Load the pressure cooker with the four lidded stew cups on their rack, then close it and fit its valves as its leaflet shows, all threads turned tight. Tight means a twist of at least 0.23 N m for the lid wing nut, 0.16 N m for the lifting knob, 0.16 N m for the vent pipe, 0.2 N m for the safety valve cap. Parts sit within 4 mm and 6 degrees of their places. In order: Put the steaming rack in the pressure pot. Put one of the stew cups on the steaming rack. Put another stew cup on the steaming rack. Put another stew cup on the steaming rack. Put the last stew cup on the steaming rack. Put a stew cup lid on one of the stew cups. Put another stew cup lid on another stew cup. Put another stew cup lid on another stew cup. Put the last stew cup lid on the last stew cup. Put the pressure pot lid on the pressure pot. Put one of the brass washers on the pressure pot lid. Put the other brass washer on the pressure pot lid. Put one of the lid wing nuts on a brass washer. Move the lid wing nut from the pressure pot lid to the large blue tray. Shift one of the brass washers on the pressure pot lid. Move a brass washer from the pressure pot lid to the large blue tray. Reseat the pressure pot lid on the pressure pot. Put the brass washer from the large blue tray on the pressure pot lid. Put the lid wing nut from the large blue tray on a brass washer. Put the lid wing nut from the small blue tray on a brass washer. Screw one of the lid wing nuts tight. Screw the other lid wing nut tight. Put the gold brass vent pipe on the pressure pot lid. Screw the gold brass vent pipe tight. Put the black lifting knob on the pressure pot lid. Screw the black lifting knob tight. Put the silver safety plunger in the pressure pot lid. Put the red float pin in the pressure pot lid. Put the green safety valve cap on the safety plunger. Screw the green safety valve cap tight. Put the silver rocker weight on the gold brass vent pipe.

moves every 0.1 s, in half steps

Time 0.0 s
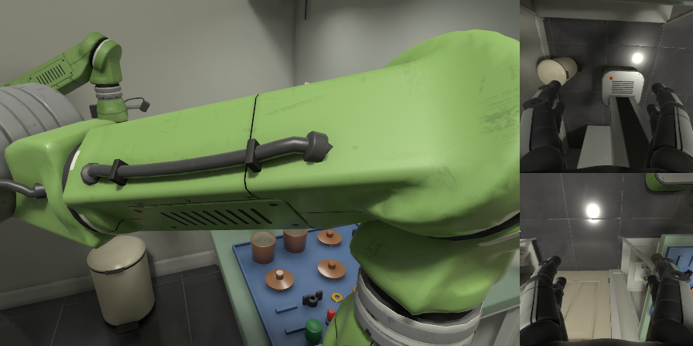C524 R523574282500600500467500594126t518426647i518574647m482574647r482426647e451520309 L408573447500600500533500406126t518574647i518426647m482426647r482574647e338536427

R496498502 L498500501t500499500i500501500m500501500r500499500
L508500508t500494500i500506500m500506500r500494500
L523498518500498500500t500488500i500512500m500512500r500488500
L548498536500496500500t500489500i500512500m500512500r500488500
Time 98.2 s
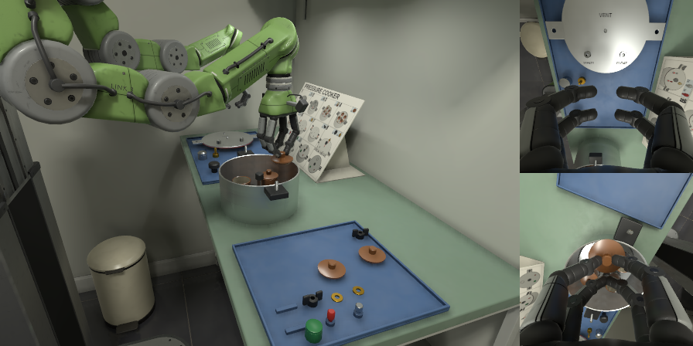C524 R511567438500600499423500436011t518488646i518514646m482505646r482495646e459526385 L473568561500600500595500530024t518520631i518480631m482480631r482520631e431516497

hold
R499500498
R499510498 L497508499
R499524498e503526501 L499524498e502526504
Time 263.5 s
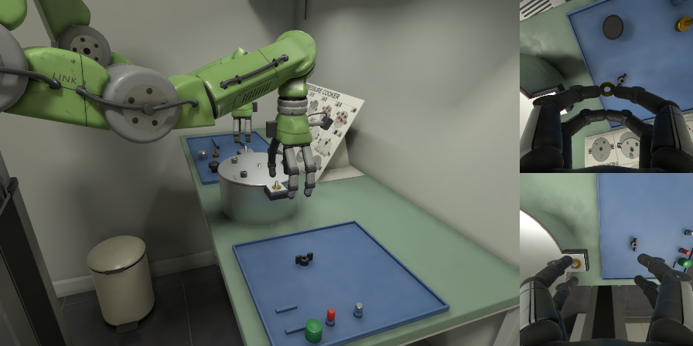C524 R517573406499600500532500405092t518444647i518552647m482550647r482448647e458521357 L487582503500600501500499600014t519516631i518486631m482494630r482506630e427535456

Rt500507500i500489500m500488500r500511500 L559448399497498499500
Rt500508500i500489500m500488500r500511500 L556476407
Rt500508500i500489500m500488500r500511500 L541498428
Rt500508500i500488500m500488500r500512500 L527506456
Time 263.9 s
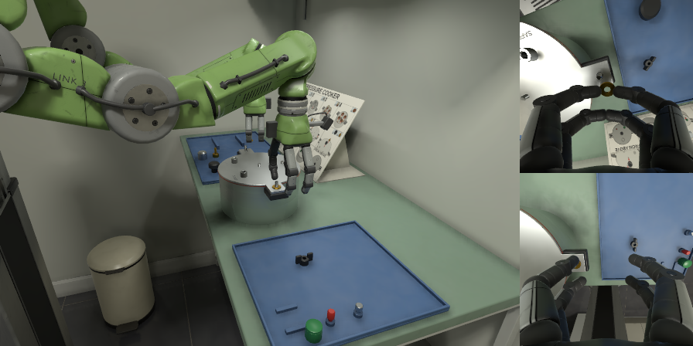C524 R517573406499600500532500405068t518454647i518539647m482536647r482461647e458521357 L497578487500600501499499600014t519516631i518486631m482494630r482506630e431534450

Rt500509500i500488500m500488500r500512500 L510508478498500501500
Rt500509500i500488500m500494500r500512500 L502504490
Rt500512500i500494500m500495500r500506500
Rt500512500i500494500m500496500r500506500 L499498498
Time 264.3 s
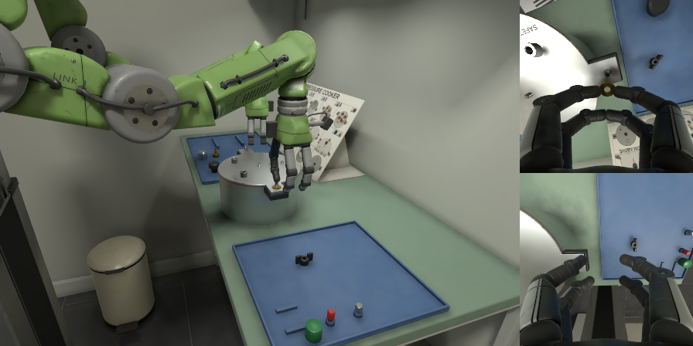C524 R517573406499600500532500405044t518467647i518527647m482527647r482473647e458521357 L498579485500600500499500600014t519516631i518486631m482494630r482506630e432535449

Ri500498500m500499500r500502500
Rt500502499i500492498m500492498r500508498
Rt500502500i500499500m500499500r500501500
Ri500497499m500498499r500503499
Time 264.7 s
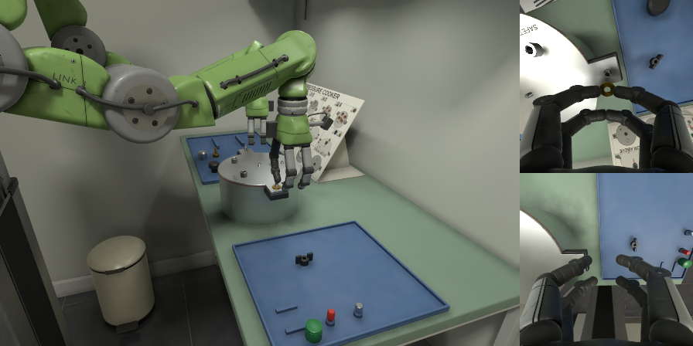C524 R517573406499600500532500405034t518472646i518522646m482522646r482478646e458521357 L498579485500600500499500600014t519516631i518486631m482494630r482506630e432535449

Rt500506499i500494499m500495499r500506499
Rt500503500i500502500m500501500r500498500
Rm500502501
L493498499
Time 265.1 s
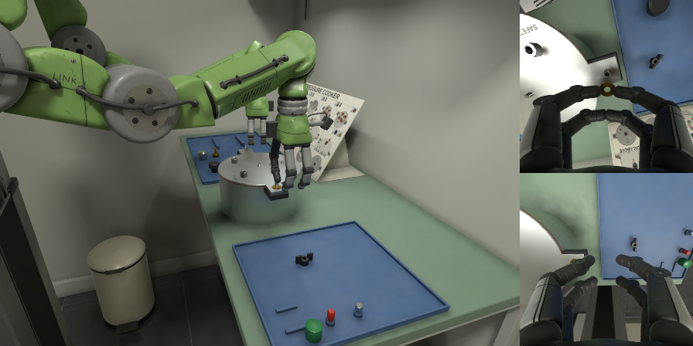C524 R517573406499600500532500405031t518476646i518523646m482523646r482477646e458521357 L498579485500600500499500600014t519516631i518486631m482494630r482506630e432535449

L488500498
L486500497
L486502497
L486500497
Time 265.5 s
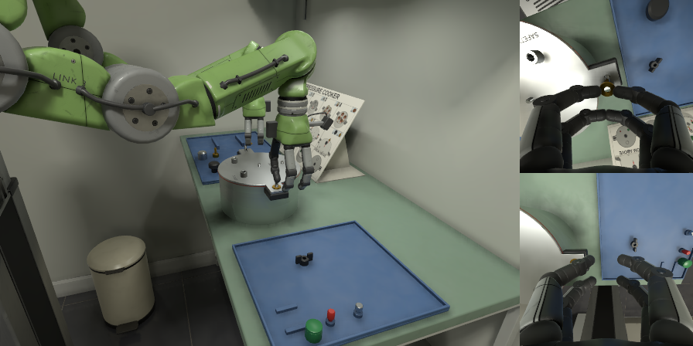C524 R517573406499600500532500405032t518476646i518524646m482523647r482476646e458521357 L496579485500600500499500600014t519516631i518486631m482494630r482506630e430535449

L486500497
L486500497
L488502498
L493504499
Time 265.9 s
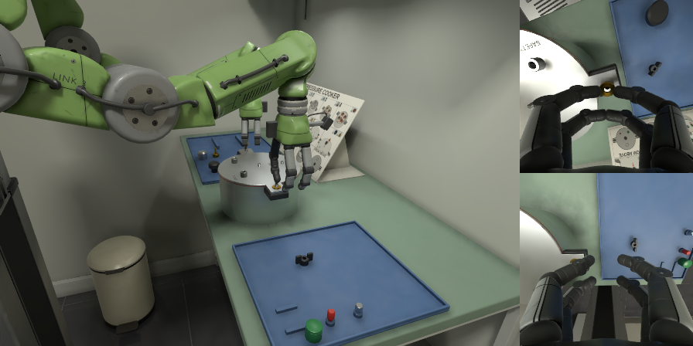C524 R517573406499600500532500405032t518476646i518524646m482523647r482476646e458521357 L493580485500600500499500600014t519516631i518486631m482494630r482506630e428536448

L497508499
L499508498
L499508498
L499508498
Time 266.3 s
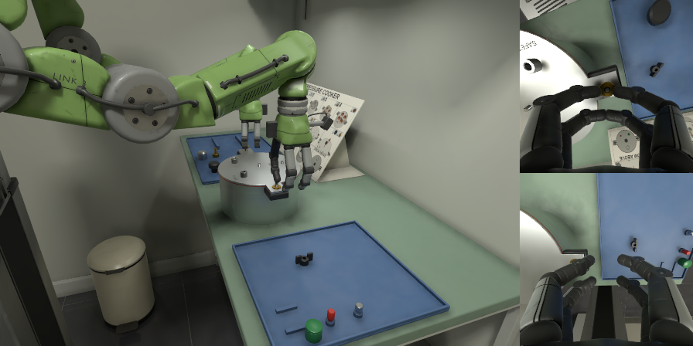C524 R517573406499600500532500405032t518476646i518524646m482523647r482476646e458521357 L493582485500600500499500600014t519516631i518486631m482494630r482506630e428537448

L497510499
L497508499
L497508499
L500508500
